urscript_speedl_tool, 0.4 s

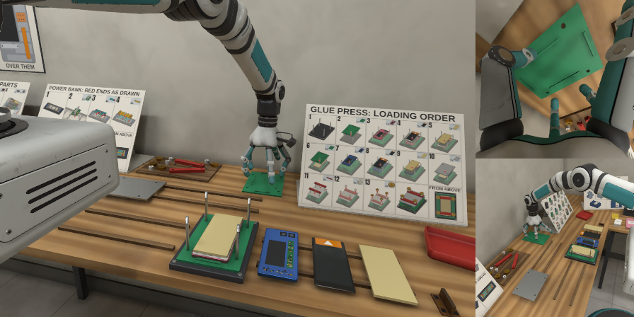R 98 317 824, 0 100 -1, -98 0 21, 98, tips 0 -57 146, 113 -37 129, 34 46 146, -33 46 146, -113 -37 129. Base. Camera 361, 1 32 95, 100 -4 0

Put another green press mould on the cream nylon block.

speedl(in_tool([0.000, -0.001, 0.016, 0.00, 0.00, 0.00]), a=5)
rq_move(96)
set_thumb([0.000, 0.000, 0.000])
set_index([0.000, 0.000, 0.000])
set_middle([0.000, 0.000, 0.000])
set_ring([0.000, 0.000, 0.000])
set_little([0.000, 0.000, 0.000])
set_base([0.000, 0.000, 0.000])
